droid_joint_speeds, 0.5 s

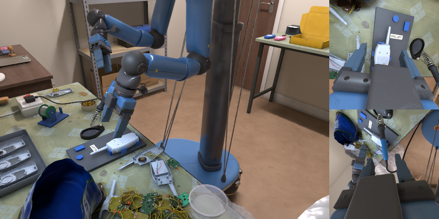R joints -26 12 108 40 -102 62, 416 109 234, -12 65 -75, -39 -73 -57, 50. L joints 38 -12 121 13 -90 -6, 384 392 129, 39 3 -92, 47 -87 17, 79. Torso joints 663. Base. Camera 301 1057 552, -12 -87 -49, -99 14 0

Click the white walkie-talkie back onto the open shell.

[0.00, 0.00, 0.00, 0.00, 0.00, 0.00, 0.47, 0.00, 0.00, 0.00, 0.00, 0.00, -0.01, 0.15, 0.000, 0.000, 0.000, 0.000]
